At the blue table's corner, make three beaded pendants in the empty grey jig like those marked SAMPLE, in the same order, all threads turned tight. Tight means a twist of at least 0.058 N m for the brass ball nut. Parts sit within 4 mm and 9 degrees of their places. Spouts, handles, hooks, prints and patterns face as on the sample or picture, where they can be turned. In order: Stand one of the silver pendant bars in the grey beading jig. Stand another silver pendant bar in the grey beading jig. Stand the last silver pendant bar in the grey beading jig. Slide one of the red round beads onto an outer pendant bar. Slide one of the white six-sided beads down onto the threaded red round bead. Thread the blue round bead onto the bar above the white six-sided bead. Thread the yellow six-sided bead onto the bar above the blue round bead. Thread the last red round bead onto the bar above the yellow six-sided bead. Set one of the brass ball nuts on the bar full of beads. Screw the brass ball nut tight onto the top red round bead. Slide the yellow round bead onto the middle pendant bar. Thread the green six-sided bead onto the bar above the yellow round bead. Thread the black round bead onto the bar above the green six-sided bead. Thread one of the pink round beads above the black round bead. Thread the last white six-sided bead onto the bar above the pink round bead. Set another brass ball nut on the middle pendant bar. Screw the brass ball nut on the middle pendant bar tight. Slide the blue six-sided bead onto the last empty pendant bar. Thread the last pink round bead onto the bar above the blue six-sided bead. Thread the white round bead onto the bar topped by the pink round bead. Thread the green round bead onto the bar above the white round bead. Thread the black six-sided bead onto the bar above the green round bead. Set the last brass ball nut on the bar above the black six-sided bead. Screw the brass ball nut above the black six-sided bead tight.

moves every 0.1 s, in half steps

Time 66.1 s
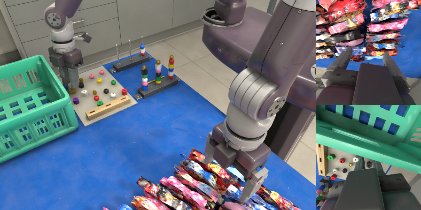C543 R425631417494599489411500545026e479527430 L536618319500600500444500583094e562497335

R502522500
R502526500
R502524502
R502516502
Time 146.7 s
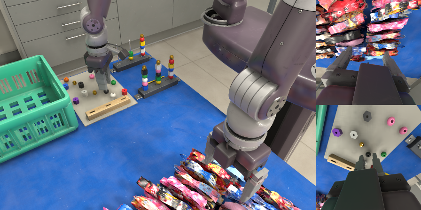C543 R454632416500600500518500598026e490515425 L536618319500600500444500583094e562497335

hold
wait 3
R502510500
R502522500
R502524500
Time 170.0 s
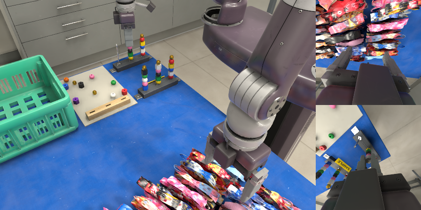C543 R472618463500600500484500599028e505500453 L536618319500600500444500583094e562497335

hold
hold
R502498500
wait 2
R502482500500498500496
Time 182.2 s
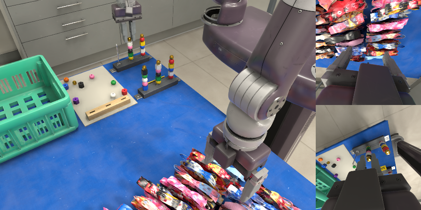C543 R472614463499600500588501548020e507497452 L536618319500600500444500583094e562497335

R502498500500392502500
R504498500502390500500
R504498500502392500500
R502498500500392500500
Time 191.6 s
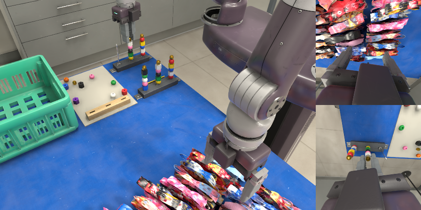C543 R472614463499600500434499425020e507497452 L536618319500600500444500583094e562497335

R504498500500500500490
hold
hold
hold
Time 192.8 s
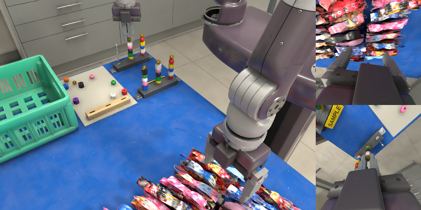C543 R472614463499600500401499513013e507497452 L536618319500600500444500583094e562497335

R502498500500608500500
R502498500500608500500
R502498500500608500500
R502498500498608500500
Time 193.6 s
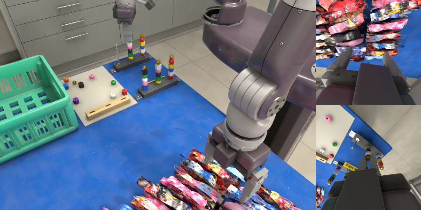C543 R472614463499600500521500598013e507497452 L536618319500600500444500583094e562497335

R502498500500608500500
R502498500498606500500
R502498500498608502500
R502498500500608502500
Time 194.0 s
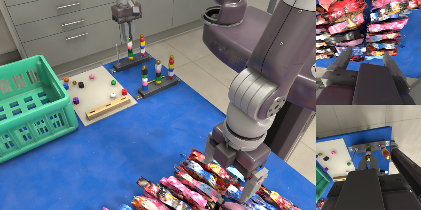C543 R472614463499600500586501551013e507497452 L536618319500600500444500583094e562497335

R502498500500608500500
R502498500500608500500
R502498500500608500500
R502498498500608502500
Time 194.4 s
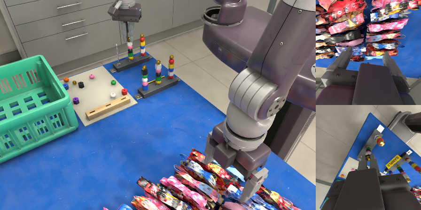C543 R472614463500600500596500471013e507497452 L536618319500600500444500583094e562497335

R502498498500608502500
R502498500498606502500
R502498500498608500500
R502498500500608500500
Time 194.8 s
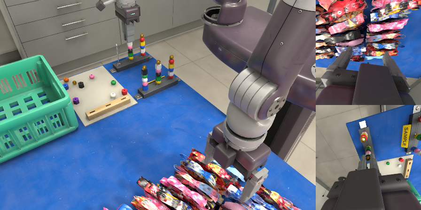C543 R472614463499600500543500410013e507497452 L536618319500600500444500583094e562497335

R502498500500600500500
R504498500500562500500
R504498500500520500500
hold
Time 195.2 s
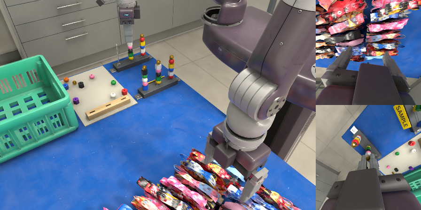C543 R472614463499600500507500400013e507497452 L536618319500600500444500583094e562497335

hold
R502498500500500500507
hold
hold
hold
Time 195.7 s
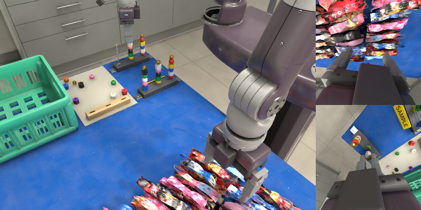C543 R472614463499600500507500400020e507497452 L536618319500600500444500583094e562497335

R502498500500474500500
R502498500500430500500
R504498500500402500500
R504498500500394502500
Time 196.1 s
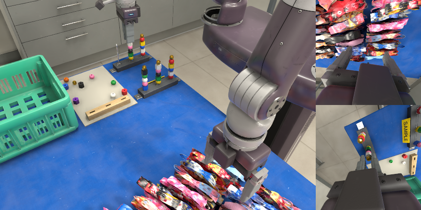C543 R472614463499600500549500413020e507497452 L536618319500600500444500583094e562497335

R502498500500392502500
R502498500500392500500
R502498500500390500500
R502498500500390500500
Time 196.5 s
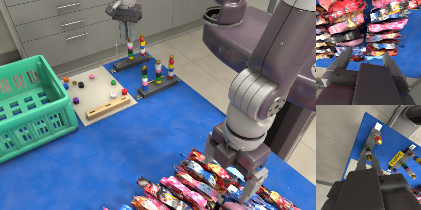C543 R472614463499600500598501478020e507497452 L536618319500600500444500583094e562497335

R502498500500392500500
R504498500500392500500
R504498500500392500500
R502498500500392500500
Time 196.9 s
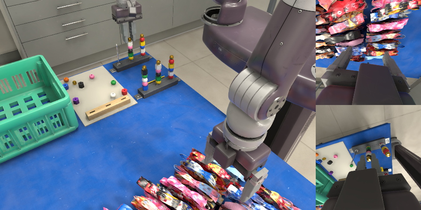C543 R472614463499600500582501558020e507497452 L536618319500600500444500583094e562497335

R502498500500390502500
R502498500500392502500
R502498500500392500500
R502498500502392500500
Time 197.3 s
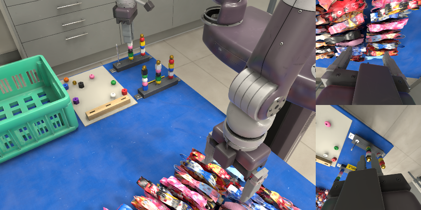C543 R472614463499600499512501599020e507497452 L536618319500600500444500583094e562497335

R504498502502392500500
R504498500500392500500
R502498500500390500500
R502498500500390500500
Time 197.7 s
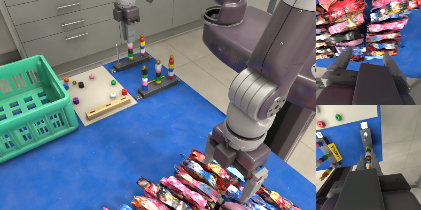C543 R472614463499600500434500575020e507497452 L536618319500600500444500583094e562497335

R502498500500392500500
R502498500500392502500
R504498500500392502500
R504498500500392500500
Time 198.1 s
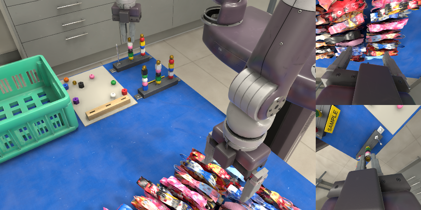C543 R472614463499600500400499502020e507497452 L536618319500600500444500583094e562497335

R502498500500392500500
R502498500500392502500
R502498500500412502500
R502496500500448500500
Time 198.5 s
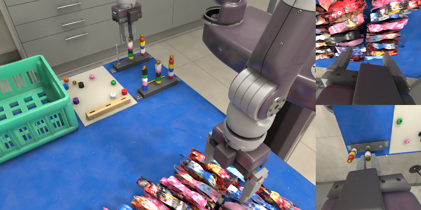C543 R472614463499600500427499432020e507497452 L536618319500600500444500583094e562497335

R502498500500476500500
hold
R504498502
hold
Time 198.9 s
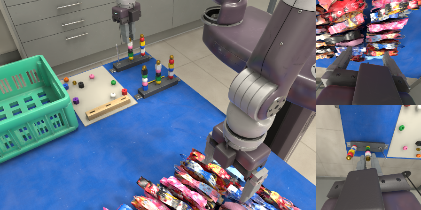C543 R472614463499600500434499425020e507497452 L536618319500600500444500583094e562497335

R502498500500500500490
hold
hold
hold
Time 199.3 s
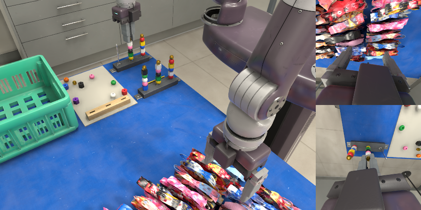C543 R472614463499600500434499424013e507498452 L536618319500600500444500583094e562497335

R502498500500508500500
R504498500500522500500
R504498500500546502500
R502498500500580500500
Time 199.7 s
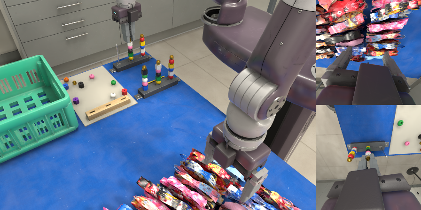C543 R472614463499600500421499438013e507497452 L536618319500600500444500583094e562497335

R502498500500602500500
R502498500500606500500
R502498500500606500500
R502498500500608500500
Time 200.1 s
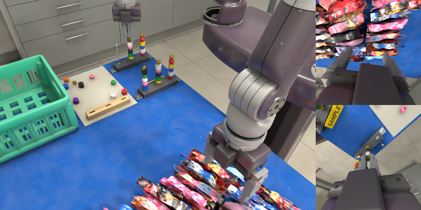C543 R472614463499600500401499513013e507497452 L536618319500600500444500583094e562497335

R502498498500608500500
R502498498498608500500
R502498500498608500500
R502498500500608500500
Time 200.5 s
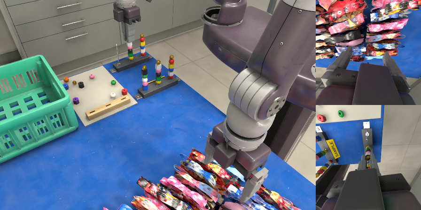C543 R472614463499600500443500582013e507497452 L536618319500600500444500583094e562497335

R502498500500608500500
R502498500500608500500
R502498500500608500500
R502498500498608500500
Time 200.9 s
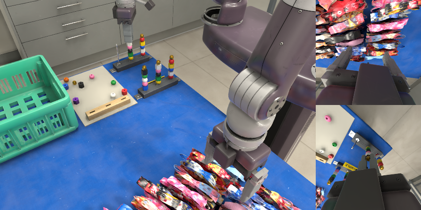C543 R472614463500600500522500598013e507497452 L536618319500600500444500583094e562497335

R502498500498608502500
R504498500500608500500
R504498498500608500500
R502498498500608500500
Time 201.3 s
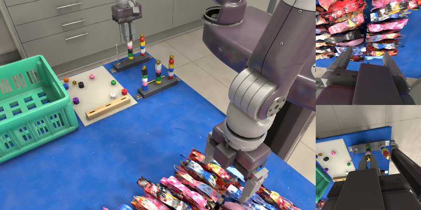C543 R472614463499600500587500550013e507497452 L536618319500600500444500583094e562497335

R502498500500608500500
R502498500498608502500
R502498500498608502500
R502498500500606500500
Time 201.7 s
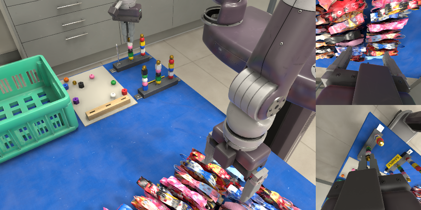C543 R472614463499600500595501470013e507497452 L536618319500600500444500583094e562497335

R502498500500606500500
R502498500500608500500
R502498500500608500500
R502498500500608500500
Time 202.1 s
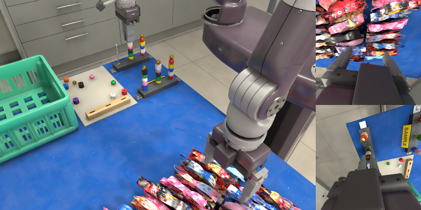C543 R472614463499600500543500410013e507497452 L536618319500600500444500583094e562497335

R502498500500584500500
R502498500500540500500
hold
hold
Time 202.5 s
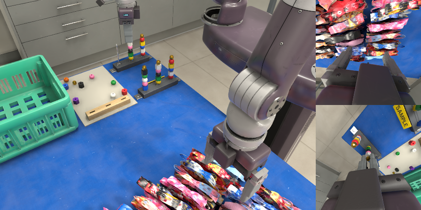C543 R472614463500600500505500400013e507497452 L536618319500600500444500583094e562497335

R504498500500500502507
hold
hold
hold
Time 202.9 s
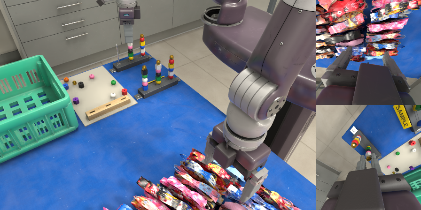C543 R472614463499600500505500400020e507497452 L536618319500600500444500583094e562497335

R502498500500492500500
R502498500500452500500
R502498500500412500500
R502498500500396500500
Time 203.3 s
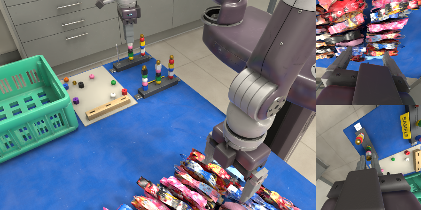C543 R472614463499600500539500408020e507497452 L536618319500600500444500583094e562497335

R502498500500392500500
R502498500500390500500
R502498500500392500500
R502498500500392502500
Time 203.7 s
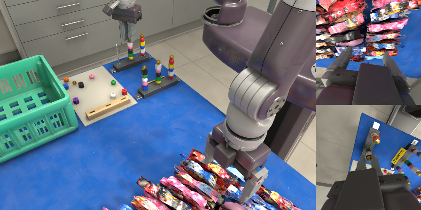C543 R472614463499600500595501467020e507497452 L536618319500600500444500583094e562497335

R504498500500392502500
R504498500500390500500
R502498500500390500500
R502498500500392500500
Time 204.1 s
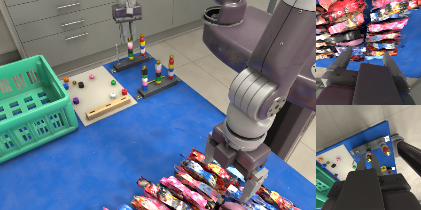C543 R472614463499600500588501548020e507497452 L536618319500600500444500583094e562497335

R502498500500392500500
R502498500500392500500
R504498500500390500500
R504498500500390500500
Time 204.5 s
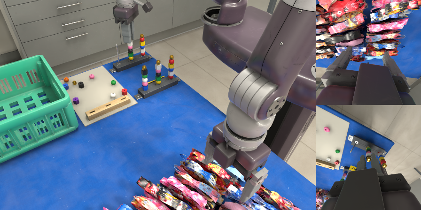C543 R472614463499600499523501597020e507497452 L536618319500600500444500583094e562497335

R502498500500392502500
R502498500500392502500
R502498500502392500500
R502498500502392500500
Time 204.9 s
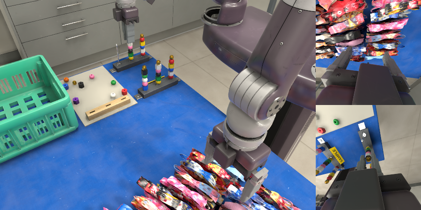C543 R472614463499600500444500583020e507498452 L536618319500600500444500583094e562497335

R502498500500392502500
R504498500500392502500
R504498500500390500500
R502496500500390500500
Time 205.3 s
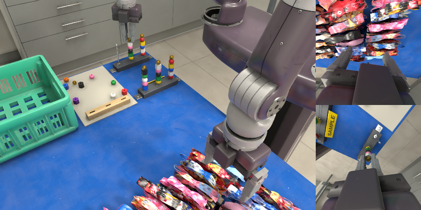C543 R472614463499600500401499513020e507498452 L536618319500600500444500583094e562497335

R502498500500392500500
R502498500500392502500
R502498500500398502500
R504498502500428500500
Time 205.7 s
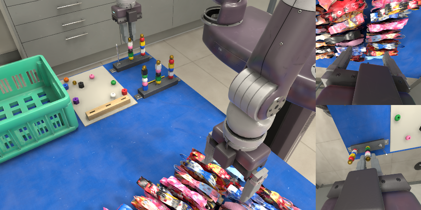C543 R472614463499600500422499437020e507497452 L536618319500600500444500583094e562497335

R504498500500464500500
R502498500
R502498500500498502500
hold
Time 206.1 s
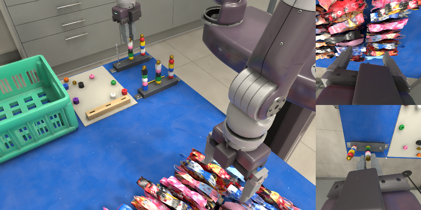C543 R472614463499600500434499425020e507497452 L536618319500600500444500583094e562497335

R502498500500500500490
hold
hold
hold
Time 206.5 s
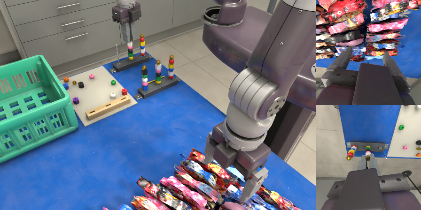C543 R472614463499600500434499425013e507498452 L536618319500600500444500583094e562497335

R504498500500502500500
R504498500500514500500
R502498500500532500500
R502498500500562500500
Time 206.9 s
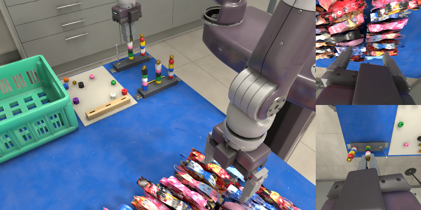C543 R472614463499600500425499434013e507497452 L536618319500600500444500583094e562497335

R502498500500592500500
R502498500500604500500
R502498500500608500500
R502498500500608500500
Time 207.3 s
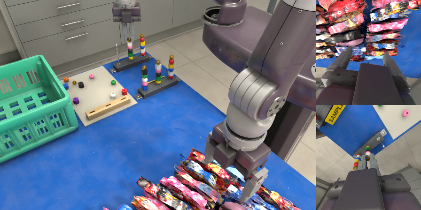C543 R472614463499600500400499504013e507497452 L536618319500600500444500583094e562497335

R502498500500608500500
R502498500498608500500
R502498498498608500500
R502498500500608500500
